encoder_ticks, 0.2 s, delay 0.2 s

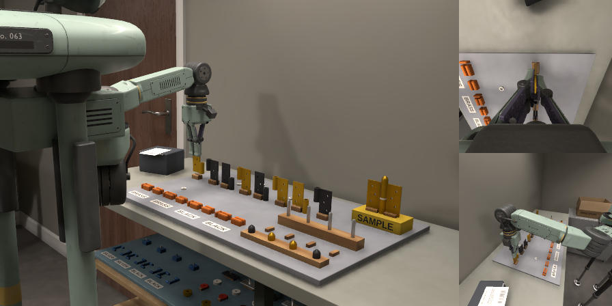R joints -59 105 85 62 79 102 91, 788 285 108, 0 0 -100, 99 -10 0, 2. Torso joints 618. Base. Camera -294 -798 425, 74 64 -21, 66 -75 2
1378,3246,3013,2749,2945,3206,3088,2,618,0,0,2048

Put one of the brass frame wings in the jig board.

1314,3263,2986,2829,2922,3218,3063,0,618,0,0,2048
